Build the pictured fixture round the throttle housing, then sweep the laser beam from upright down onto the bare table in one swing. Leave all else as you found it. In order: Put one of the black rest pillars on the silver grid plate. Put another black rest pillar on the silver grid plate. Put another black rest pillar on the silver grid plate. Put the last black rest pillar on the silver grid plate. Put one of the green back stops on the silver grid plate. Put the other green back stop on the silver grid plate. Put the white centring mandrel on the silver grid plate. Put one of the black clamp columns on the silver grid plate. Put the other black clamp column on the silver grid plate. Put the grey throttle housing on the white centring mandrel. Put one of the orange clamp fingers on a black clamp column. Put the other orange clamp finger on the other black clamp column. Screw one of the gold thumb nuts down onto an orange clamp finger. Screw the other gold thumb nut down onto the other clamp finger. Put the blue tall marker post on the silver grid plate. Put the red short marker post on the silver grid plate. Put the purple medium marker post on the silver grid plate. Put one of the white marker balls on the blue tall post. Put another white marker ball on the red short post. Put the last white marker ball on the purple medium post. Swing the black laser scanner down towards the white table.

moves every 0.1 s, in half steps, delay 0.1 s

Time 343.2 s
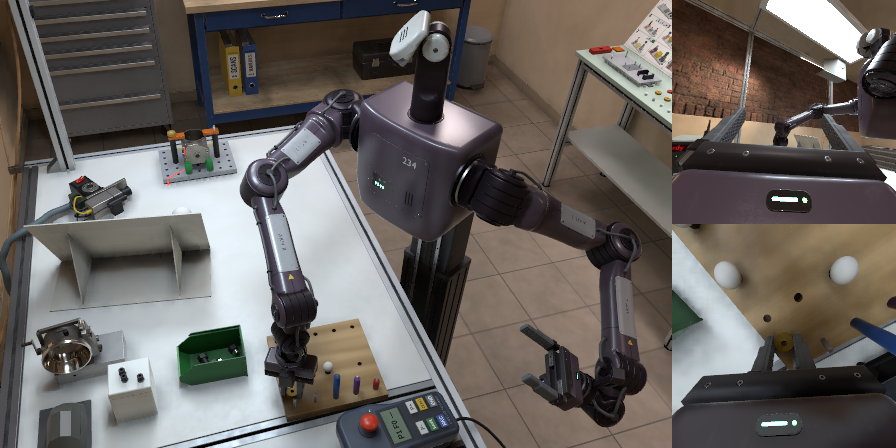C541 R484815462500600500598500478026e467709525 L597739438419443515519500598110e660731506

hold
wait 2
R500478506
R495456512500496500500
R477444541500482500500
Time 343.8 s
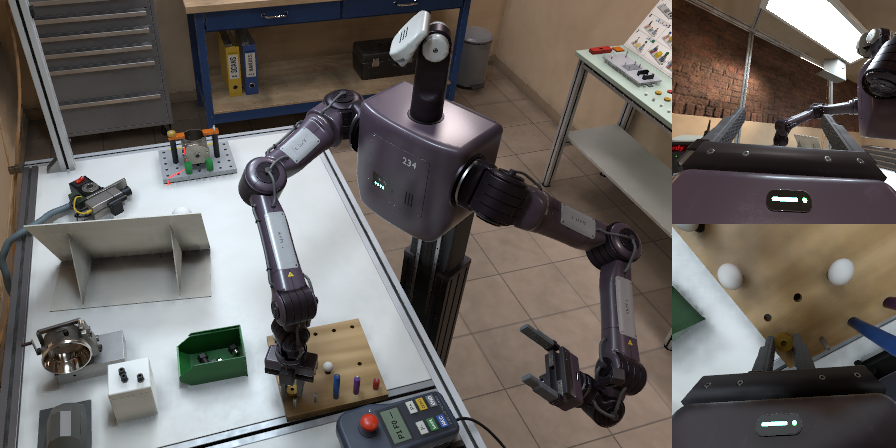C541 R484810463500600500598500480025e464706527 L597739438419443515519500598110e660731506

R461440572500468500500e437440552
R450438591500460500500e429432572
R446438601500454500500e435436584
R443440603500452500500e442442593
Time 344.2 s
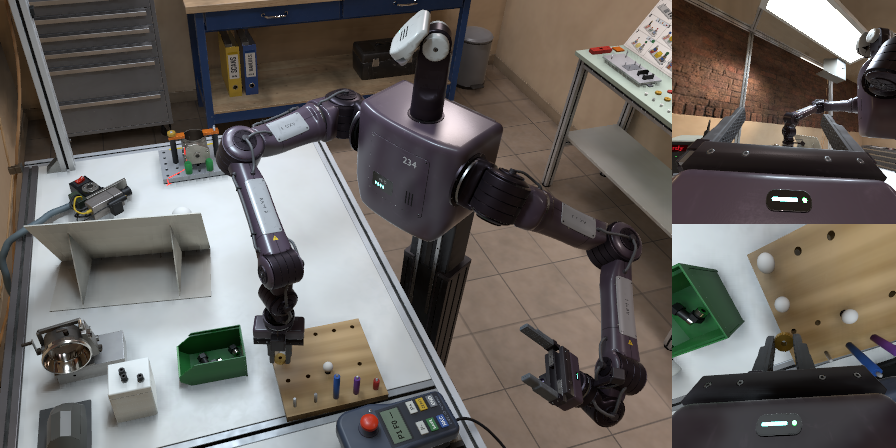C541 R473797481500600499600500508025e449693543 L597739438419443515519500598110e660730506

R445440603498452500500e452444601
R446440601496452500500e459448614
R444442601492452500500e468456626
R444442601488454501500e477466645
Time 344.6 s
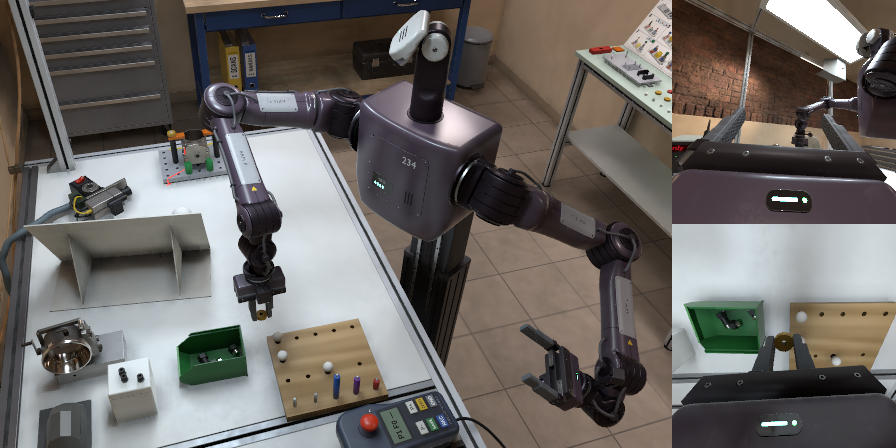C541 R463786499500600496592501539025e441684561 L597739438419443515519500598110e660731505

R444442599484454503500e490478660
R444442599480454505500
R446442595477454509500
R453450583479460509500e536556661
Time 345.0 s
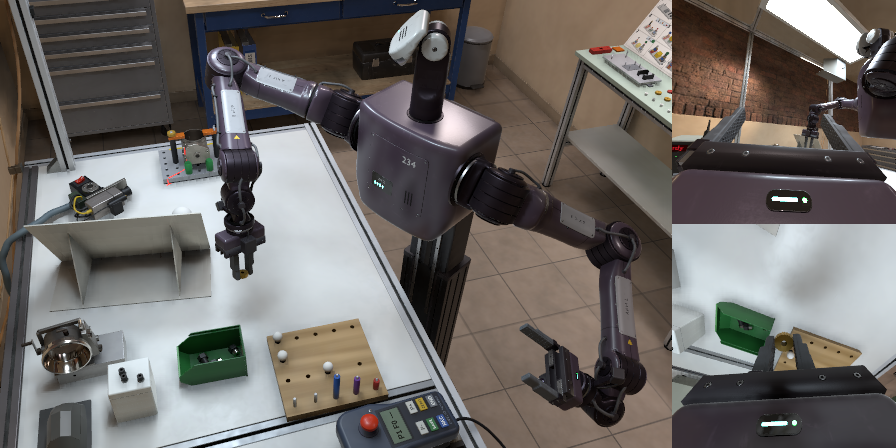C541 R449771523501598480570514570025e440682608 L597739438419443515519500598110e660731505

R460458570481466509500e544566627
R469470550486474507500e541554589
R480480533492484505500e527538552
R491490515498492504500
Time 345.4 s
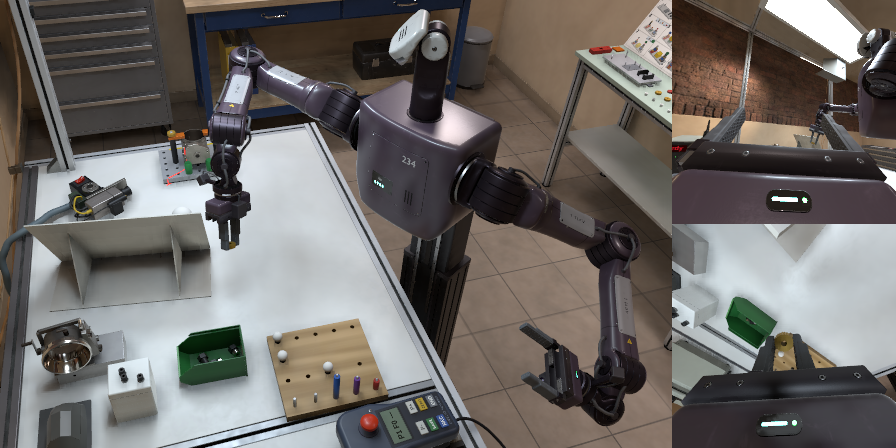C541 R442764534501595468553526580025e449694629 L597739438419443515519500598110e660731505

R498496506500498502500
hold
hold
hold
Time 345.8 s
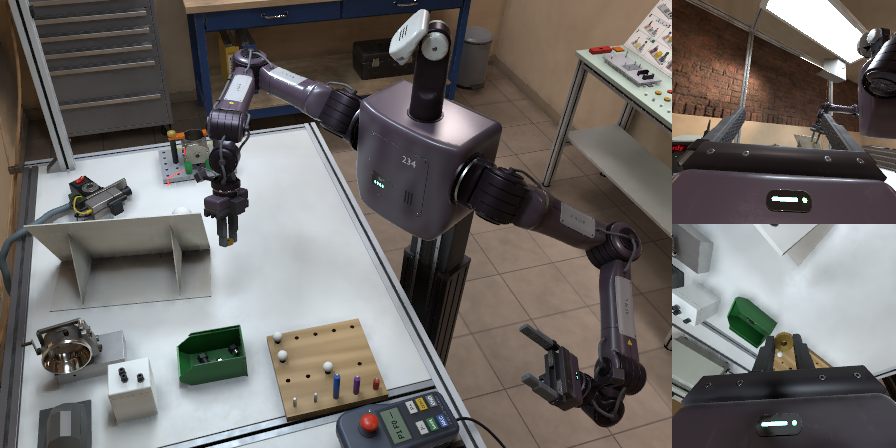C541 R441764535500595469552527581025e449695630 L597739438419443515519500598110e660730505

hold
B497498497
B487493490
B473487479
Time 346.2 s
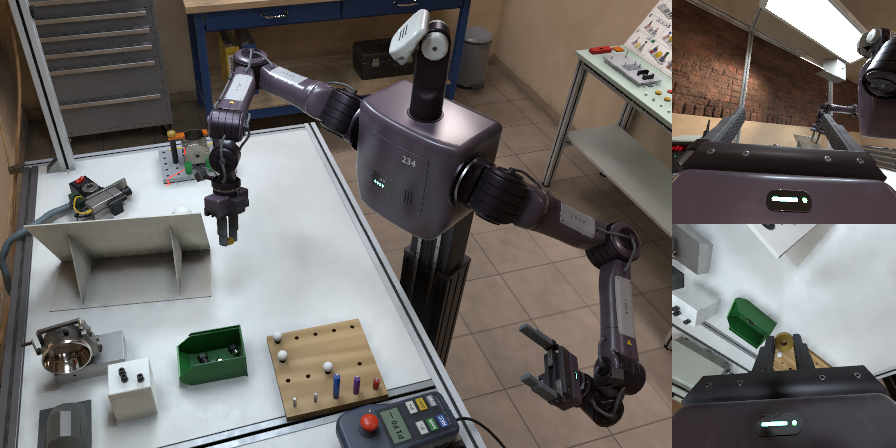C541 R441764536500595469553526581025e449695631 L597739438419443516519499598110e660730505

B460482470
B452478464
B449476462
B451477463
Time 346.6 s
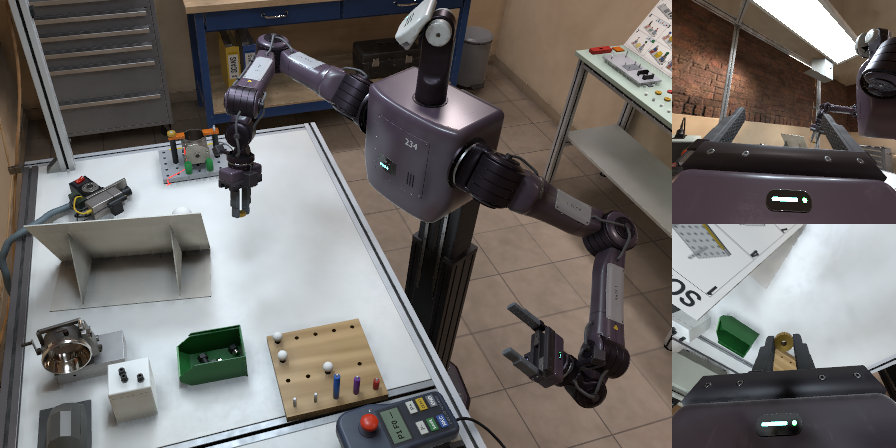C541 R447763568497595468560527575025e462696657 L592739456421443524529500596110e661730514

B459481468
B470486476
B484492487
hold
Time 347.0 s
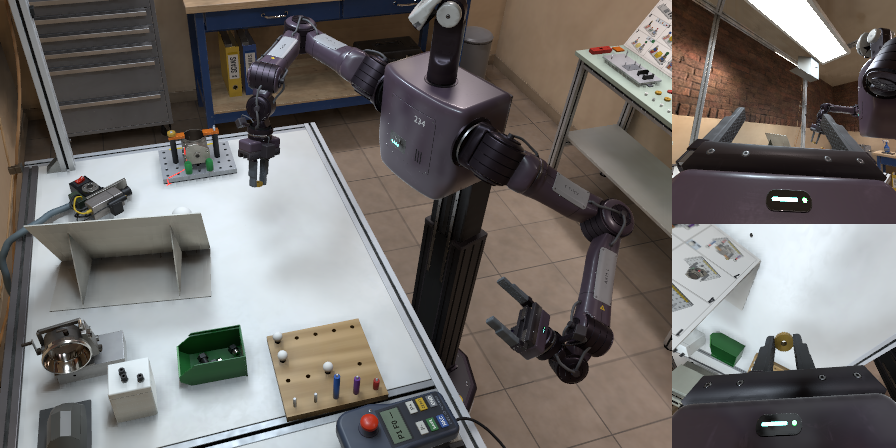C541 R454763596494595468567527569025e478695684 L589738471424443530537500593110e662731523

hold
hold
hold
hold
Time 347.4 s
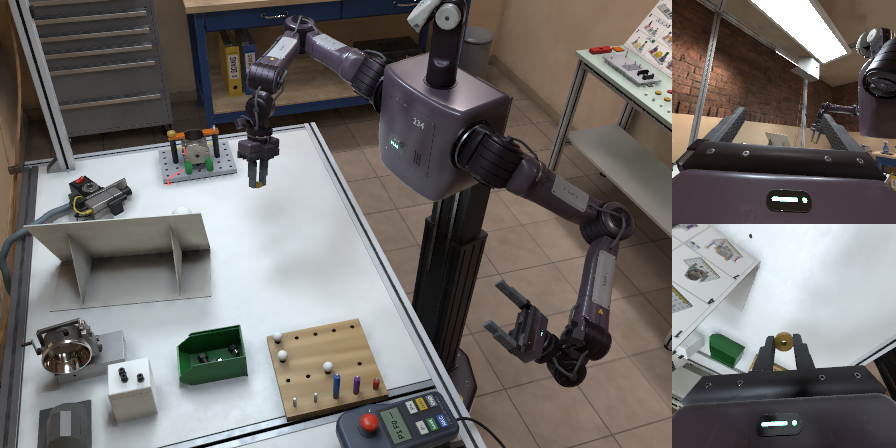C541 R453764594494595469567526570025e479695686 L588739469423443530537499593110e662731524

hold
hold
hold
hold
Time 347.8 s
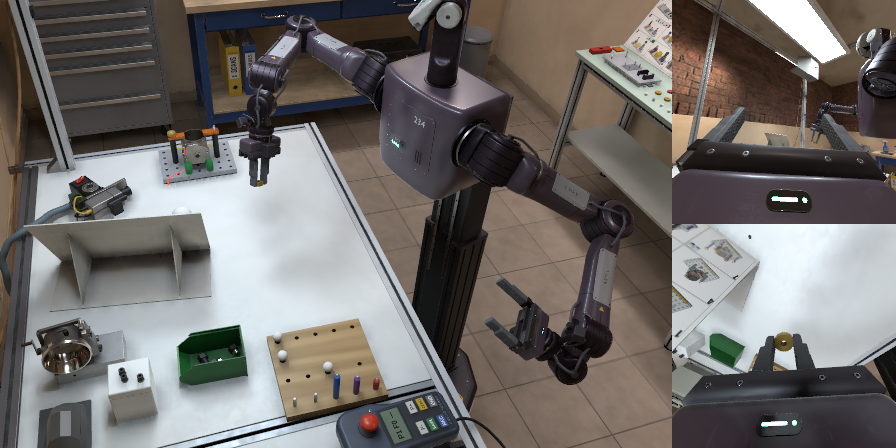C541 R454764595494595469567527569025e479695686 L589739470423443530537500593110e663730524

hold
R487500509502494504500
R471502520503486508500
R446506533507476512500
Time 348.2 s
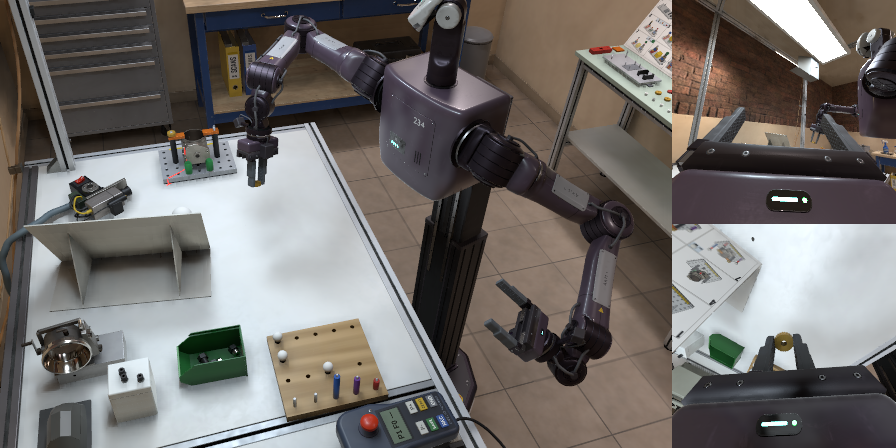C541 R451764596493595470562528573025e479695686 L589739470423443530537500593110e663730524

R423508543511468517500
R404512554515460523500
R396512566516454525500
R399512582519450523500
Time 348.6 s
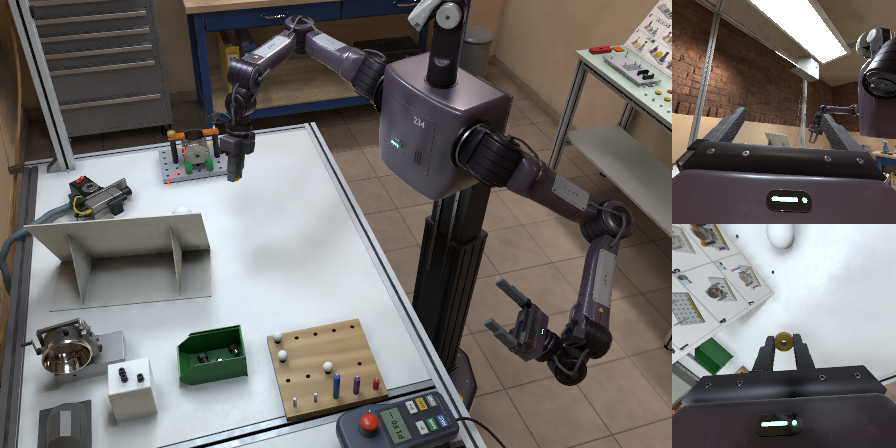C541 R433766605488596476538527588025e479695686 L588739470423443530537500593110e663730524

R408512594519450521500
R421512605521454517500
R433510614521456513500
R444510621521456509500
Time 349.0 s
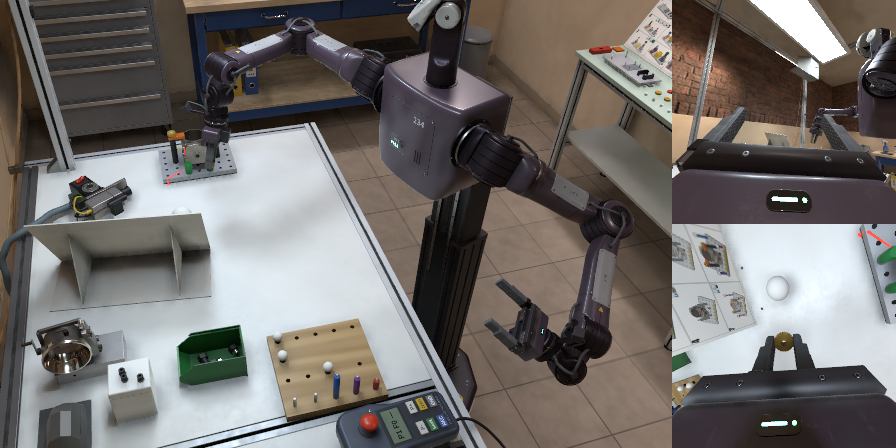C541 R414769626482597484501516599025e480696687 L589739470423443530537500593110e663730524

R456512624520456507500
R466512626520456505500
R472512628520458503500
R480510629520460501500
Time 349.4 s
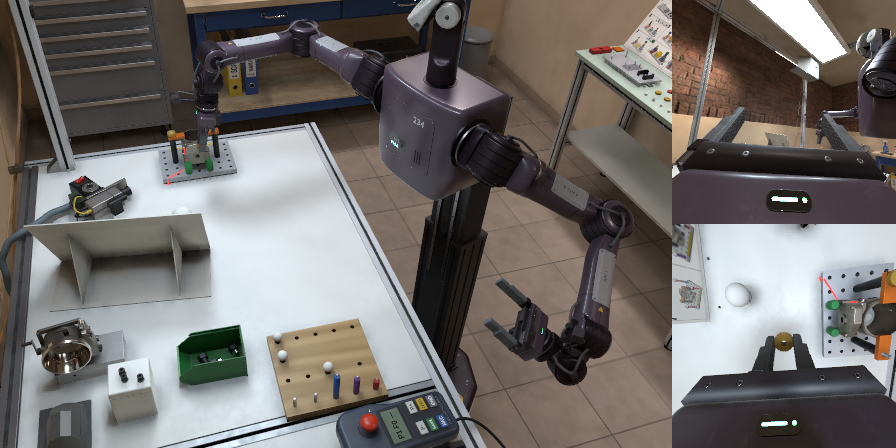C541 R404772653481598492467501595025e483699689 L588739470423443530537500593110e663730524

R490510632518460501500
R500510632516462499500
R510512629516464497500
R517510617514466495500
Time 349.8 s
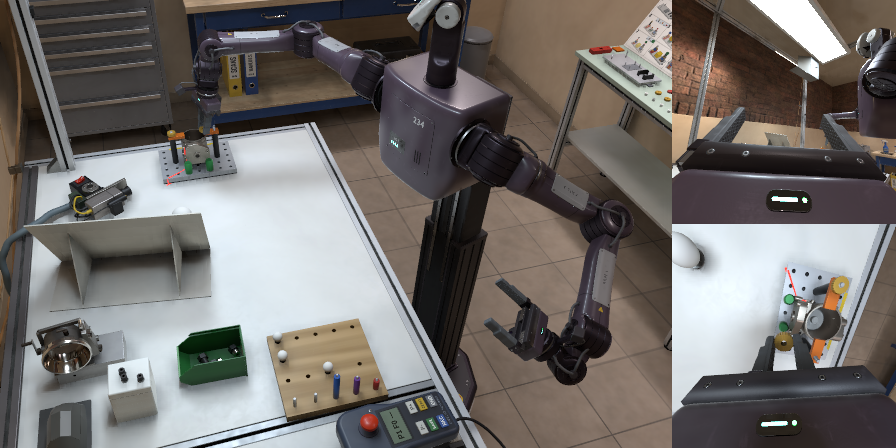C541 R402775682483599499442491581025e485701691 L588739470423443530537500593110e663730524

R518510601510470493500
R514514563505482486500
R512518527499492482500
R508516504497496482500
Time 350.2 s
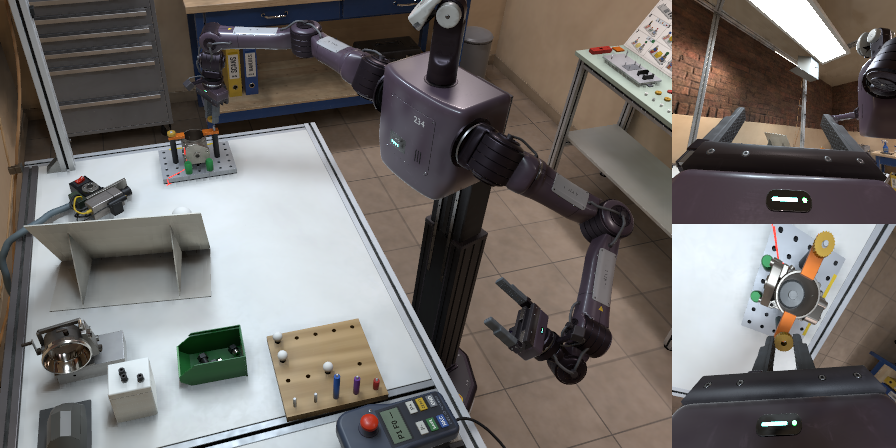C541 R405779701493600502427494568025e481699688 L588739471423443530537500593110e663731524

R506512498497498486500
R504504498499500492500
hold
hold
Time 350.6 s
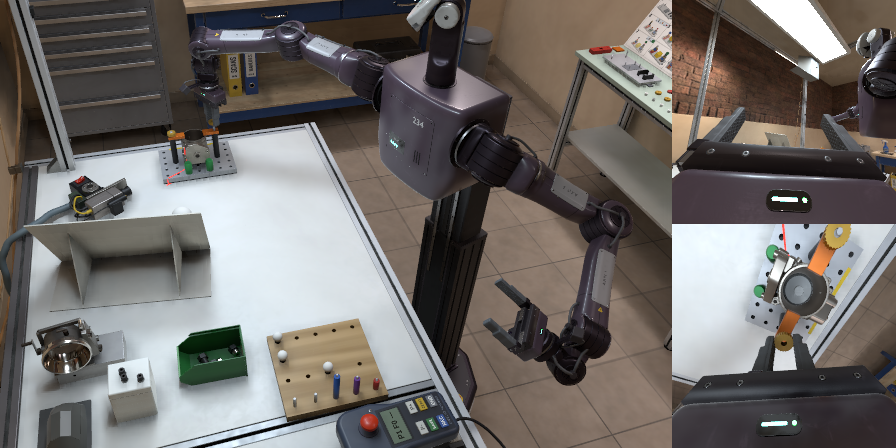C541 R405781701500600500426500567025e475698682 L588739470423443530537500593110e663730524

hold
hold
hold
hold
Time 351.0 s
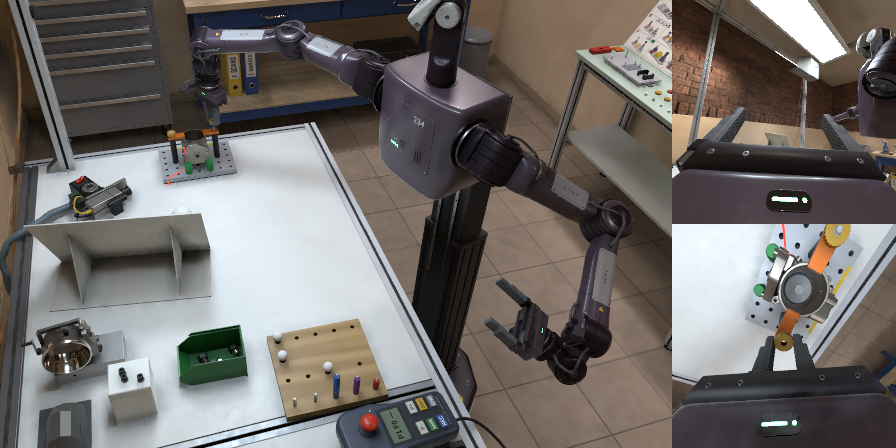C541 R405781701500600500426500568025e475698682 L588739470423443530537500593110e663730524

hold
hold
hold
hold
R504496498
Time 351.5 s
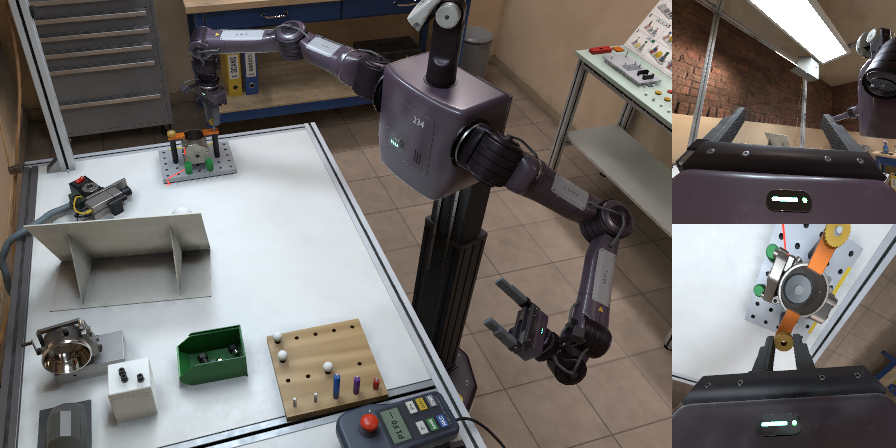C541 R405781701500600500426500568025e475698682 L588739470423443530537500593110e663730524

hold
hold
R504498498
hold
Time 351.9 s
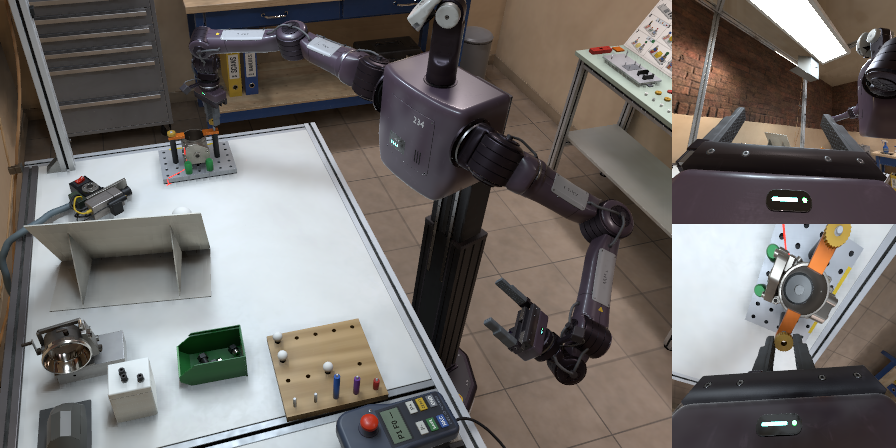C541 R406781701500600500426500568025e475698682 L588739470423443530537500593110e663730524

hold
R502498500
R502500500
R502502500
R504506500
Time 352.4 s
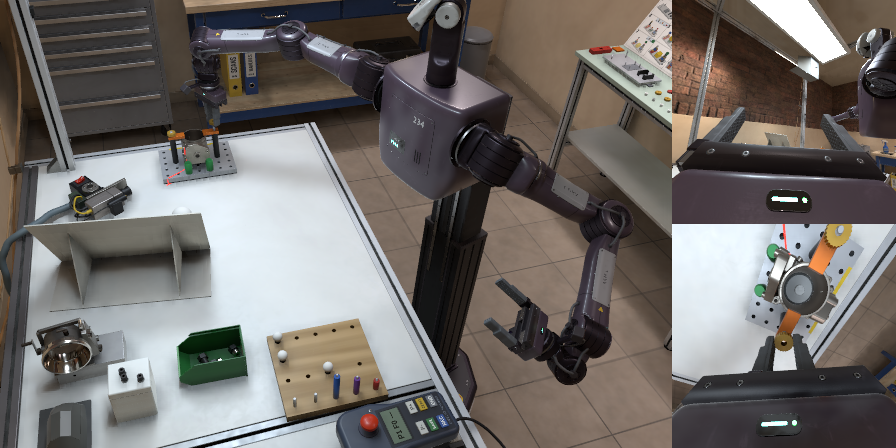C541 R406781700500600500426500568025e475698682 L588739470423443530537500593110e663730524

R504506500
R504506500
R502508500
R502508500
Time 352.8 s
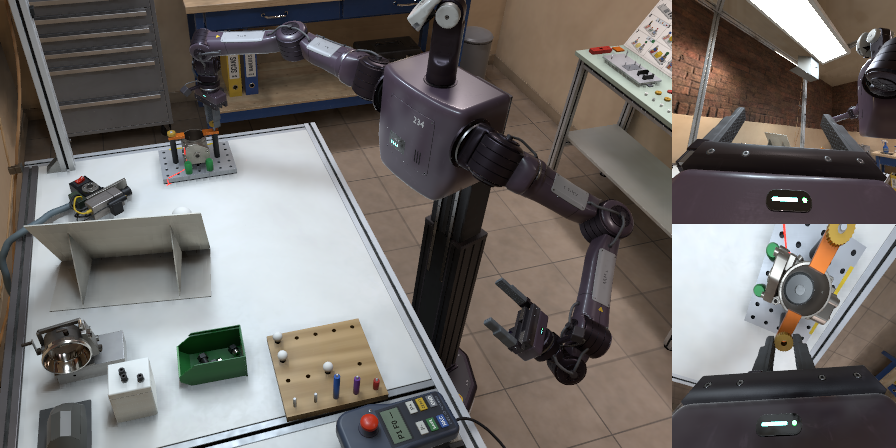C541 R406783701500600500426500568025e475698682 L588739470423443530537500593110e663730524

R502506500
R504506500
R504508500
R502508500
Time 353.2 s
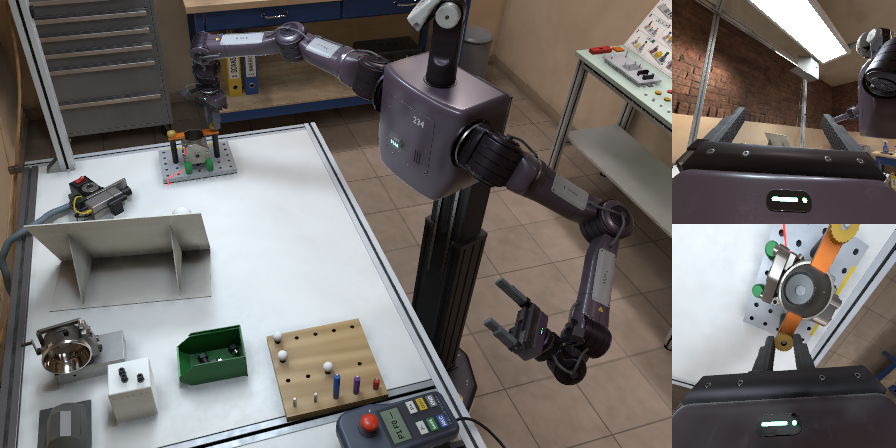C541 R406785701500600500426500568025e475699682 L588739470423443530537500593110e663730524

R504498500
hold
hold
hold
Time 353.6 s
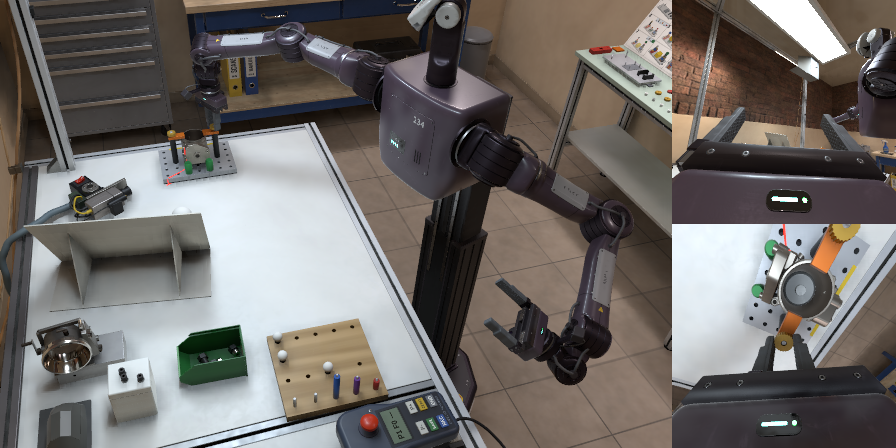C541 R406786701500600500426500568025e475699682 L588739470423443530537500593110e663730524

hold
hold
R502498498500516500500
R502498498500536500500
R502498498500564500500
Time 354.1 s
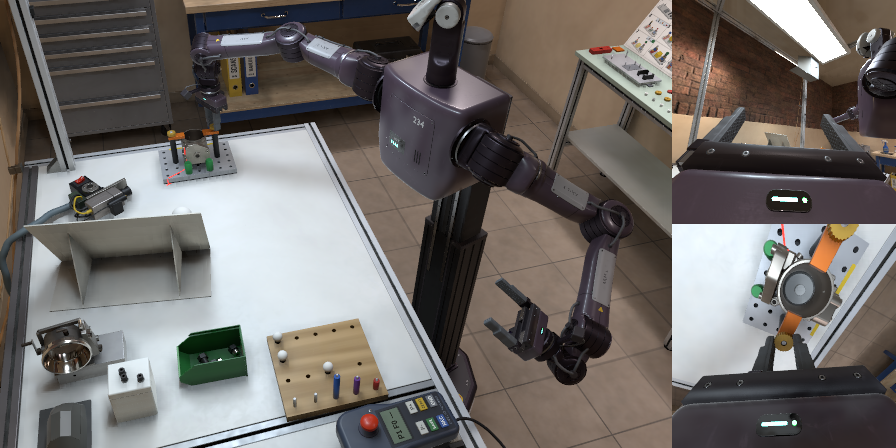C541 R406786701500600500432500574025e475699682 L588739470423443530537500593110e663730524

R502498498500590500500
R502498498500600500500
R502498500500602500500
R502498500500602500500
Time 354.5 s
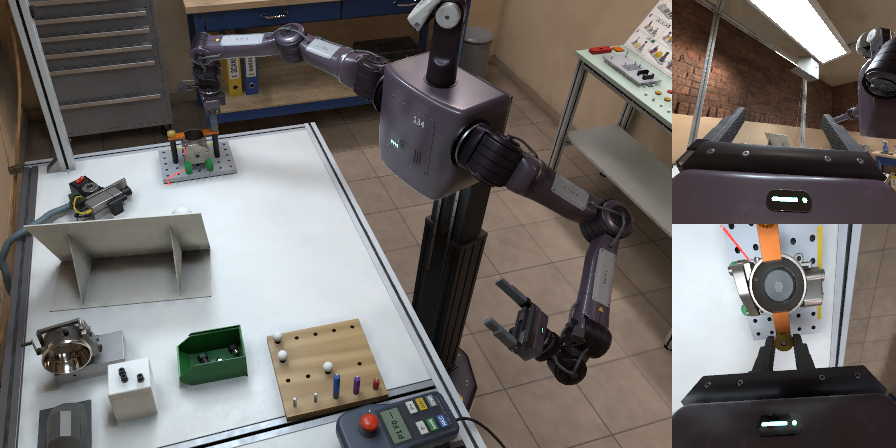C541 R406786701500600500483500599025e475700681 L588739470423443530537500593110e663730524

R502498500500602502500
R502498500500602502500
R502498500500602500500
R502498500500602500500
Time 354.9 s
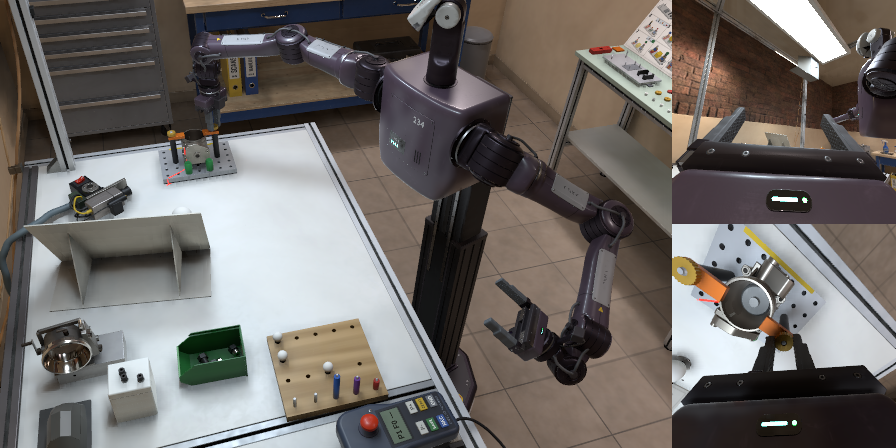C541 R406786700500600500557500582025e475701682 L588739470423443530537500593110e663730524

R502498500500602500500
R504498500500604500500
R504498500500604500500
R504498500500602500500
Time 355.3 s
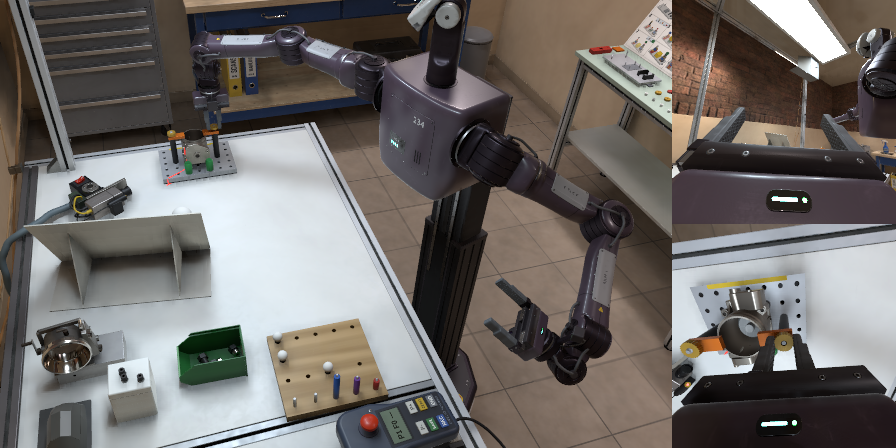C541 R406786700500600500600500509025e475702682 L588739470423443530537500593110e663730524

R504498500500602500500e500496500
R504498500500602500500
R504498500500602500500
R504498500500602498500
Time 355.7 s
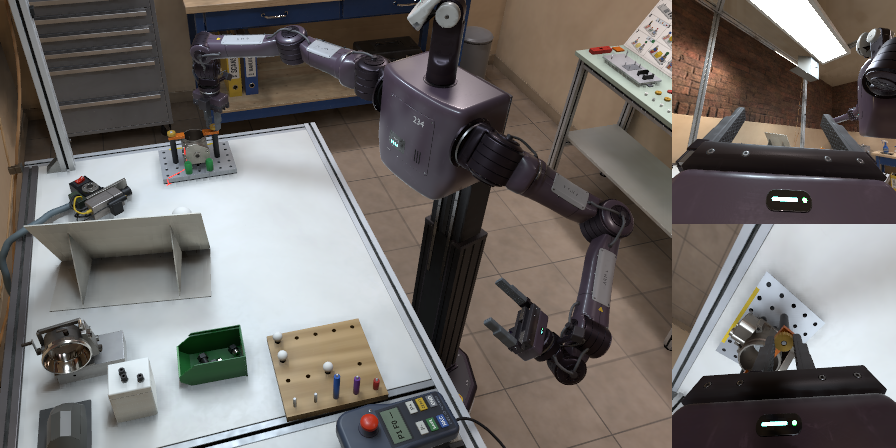C541 R405786700500600500577500436025e475701682 L588739470423443530537500593110e663730524

R504496500500602498500
R504496500500602500500
R506496500500604500500
R506496500500602500500
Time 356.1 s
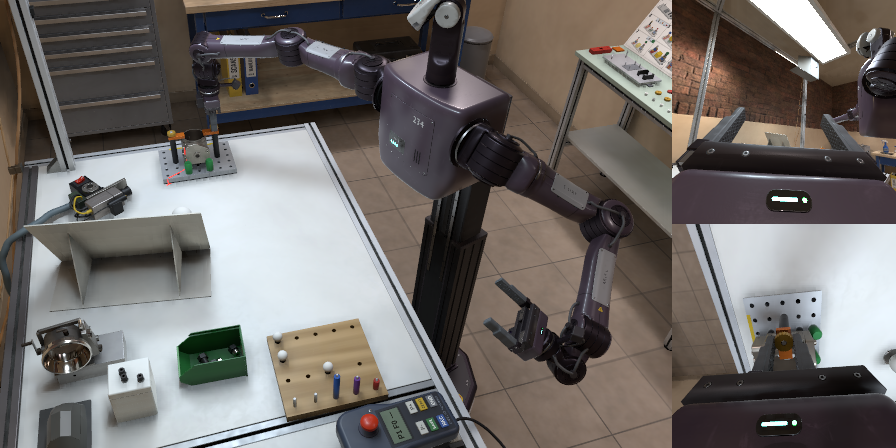C541 R405786701500600500510500401025e475702681 L588739470423443530537500593110e663730524

R506496500500602500500
R506496500500602500500
R506496498500602500500
R504496498500604500500
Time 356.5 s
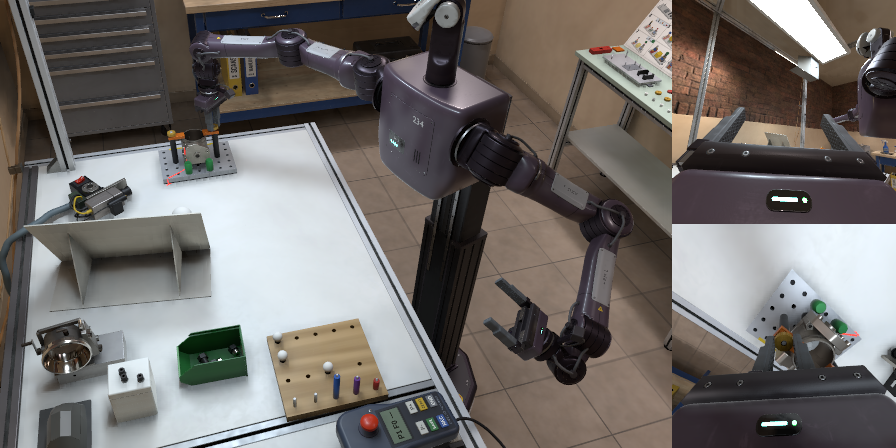C541 R405786701500600500438500422025e475703682 L588739471423443530537500593110e663730524

R504496498500598500500
R504496498500576500500
R504498498500550500510
R504498498500524500500
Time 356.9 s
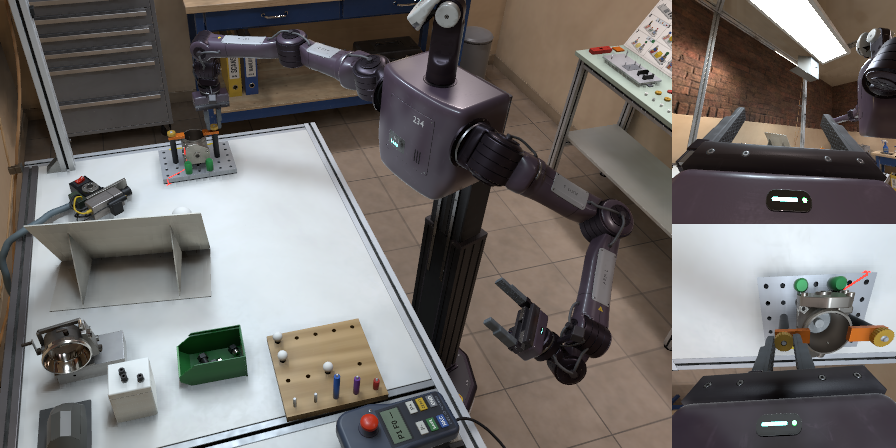C541 R406786701500600500403500475025e475704681 L588739470423443530537500593110e663730524

hold
hold
hold
hold
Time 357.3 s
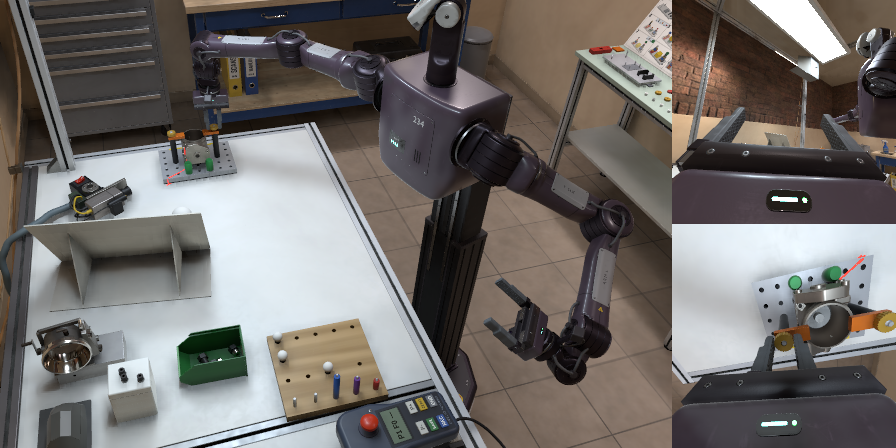C541 R406786701500600500402500481035e475704681 L588739470423443530537500593110e663730524

R504498500500498500500
R502498500500484500500e498490500
R502498500500464500500
R502496500500436500500
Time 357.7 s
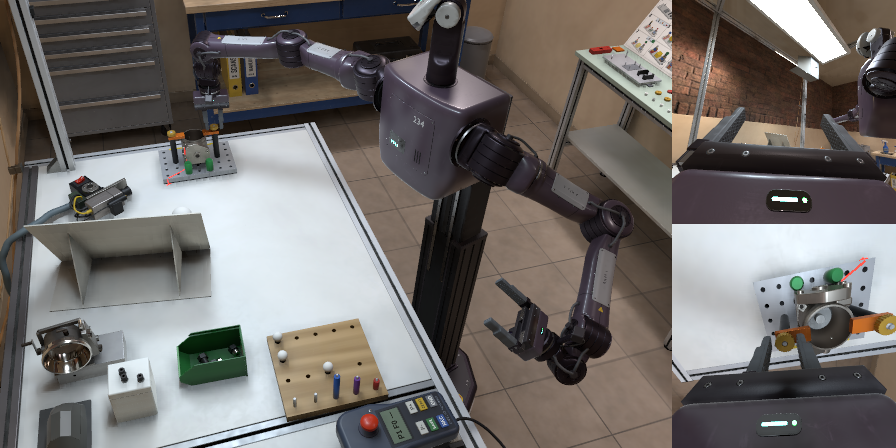C541 R406786701500600500404500472035e474702681 L588739470423443530537500593110e663730524

R504498500500412500500
R504498500500400500500
R504498500500398500500
R502498500500398500500
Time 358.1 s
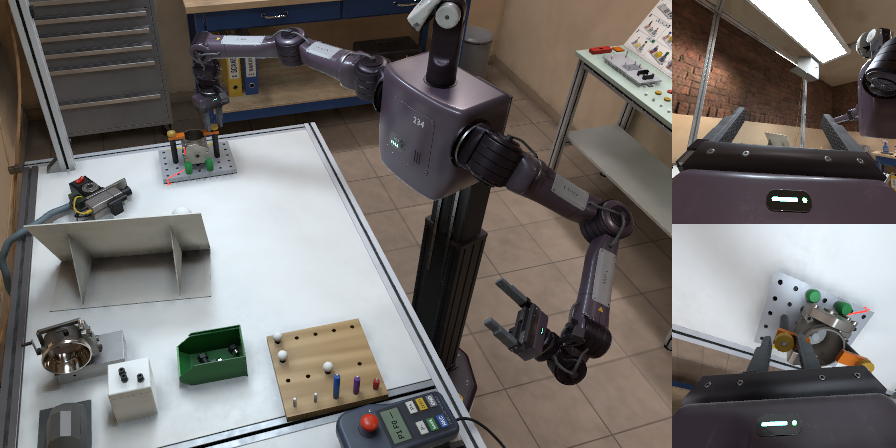C541 R406786701500600500442500419035e475702681 L588739470423443530537500593110e663730524

R502498500500398500500
R502498498500398500500
R502498498500398502500
R504496500500398502500
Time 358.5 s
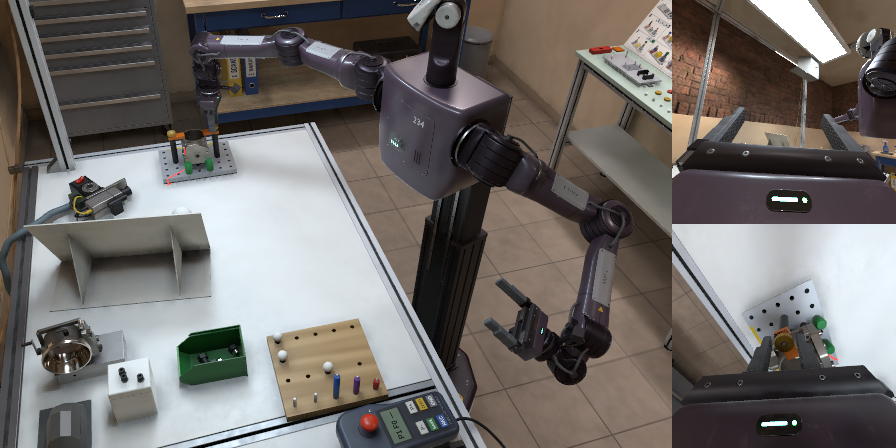C541 R406786700500600500515500401035e475702682 L588739470423443530537500593110e663730524

R504496502500398500500
R502498500500396500500
R500498498500396500500
R502498498500398500500
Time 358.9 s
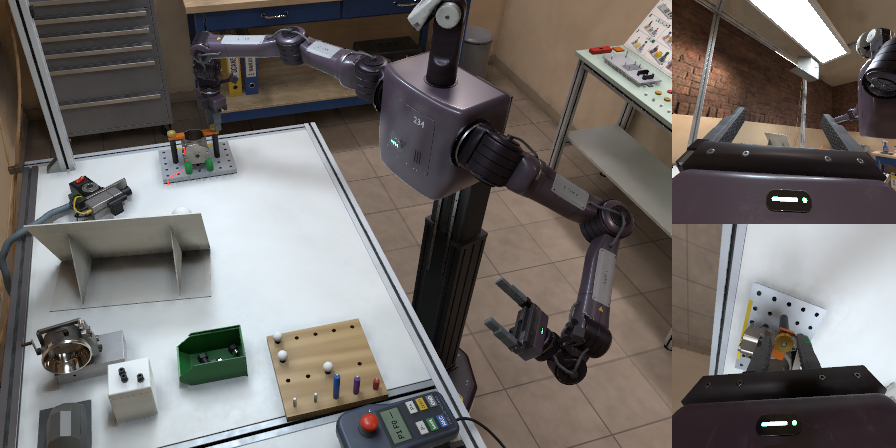C541 R406786701500600500581500441035e475702682 L588739470423443530537500593110e663730524

R502498498500398500500
R504498500500398500500
R504498502500398500500
R504498502500398500500e502488500
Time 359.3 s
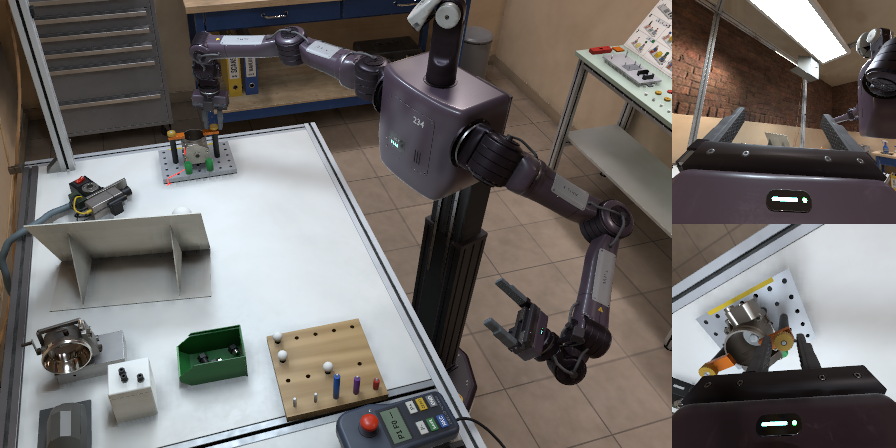C541 R406786700500600500599500514035e474701681 L588739470423443530537500593110e663730524

R502498500500398502500
R502498498500398502500
R504498500500398500500
R502498500500398500500
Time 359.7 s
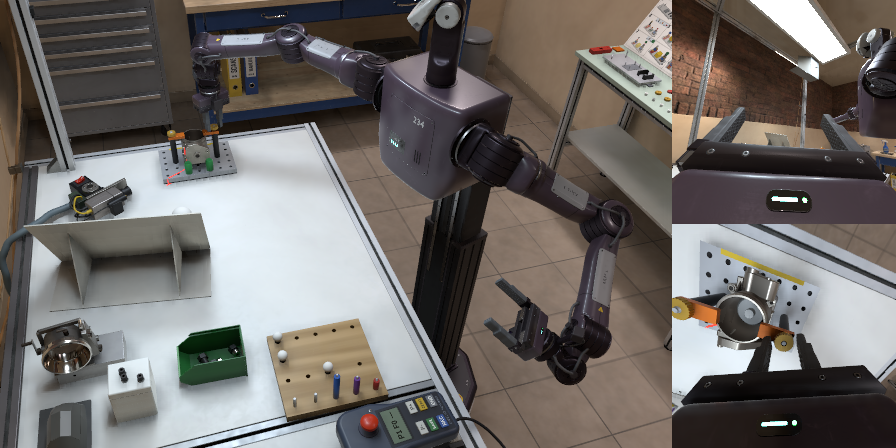C541 R406786701500600500560500580035e475700682 L588739470423443530537500593110e663730524

R502498500500398500500
R504498500500398500500
R502496498500398500500
R502496500500398500500
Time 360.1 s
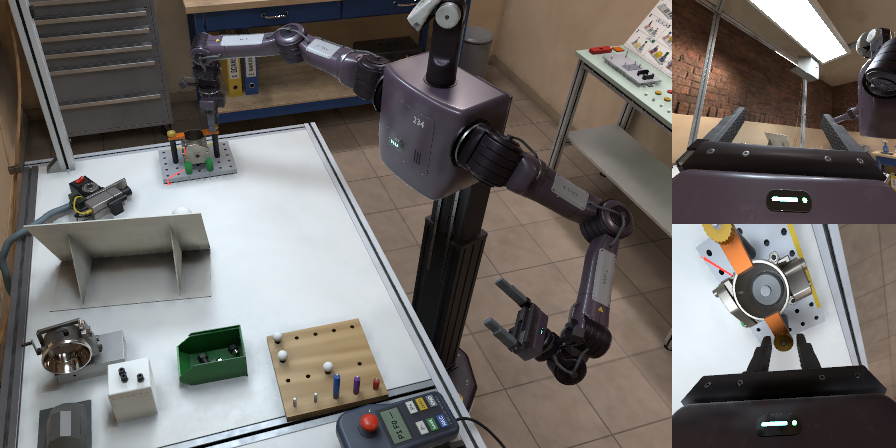C541 R406786701500600500487500599035e475700682 L588739470423443530537500593110e663730524

R504498500500402500500
R504498500500424500500
R502498500500452500500
R502498498500476500500
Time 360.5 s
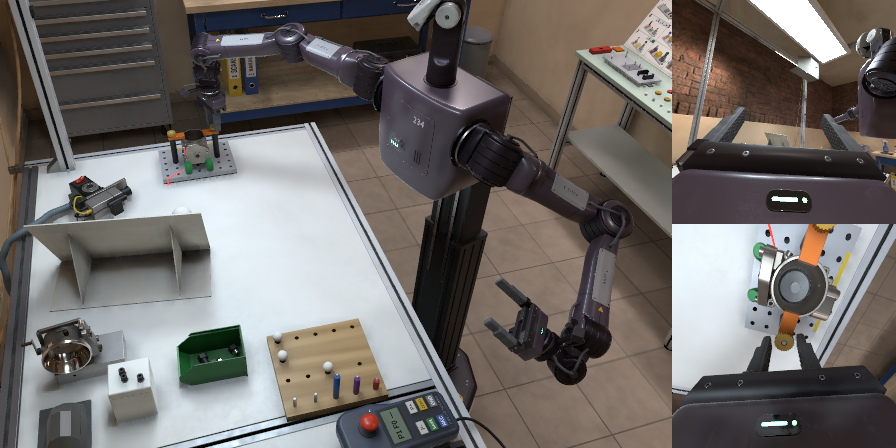C541 R406786701500600500434500575035e475699682 L588739470423443530537500593110e663730524

hold
hold
R502498500500502500479
hold
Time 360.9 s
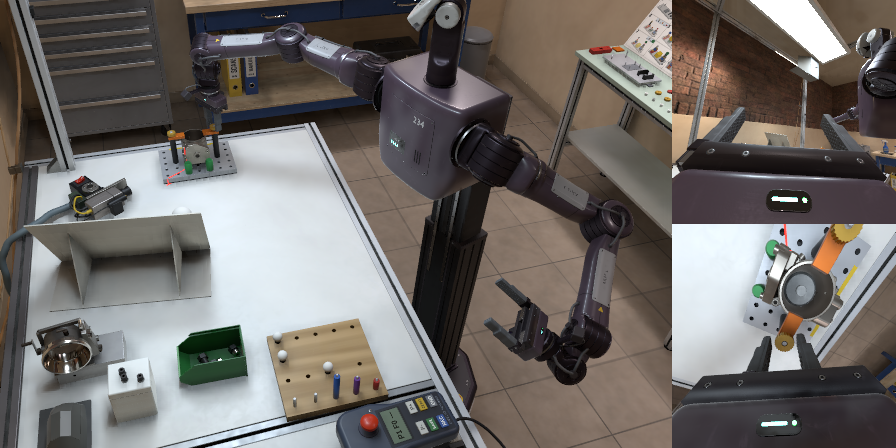C541 R406786700500600500426500567035e475699682 L588739470423443530537500593110e663730524

hold
R504498500
hold
hold
